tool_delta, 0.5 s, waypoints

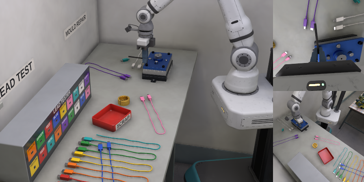R 35 786 1712, 0 100 -1, 33 1 94, 5. Camera 881, 0 49 87, 100 1 0

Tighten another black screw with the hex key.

R500502500500500528495
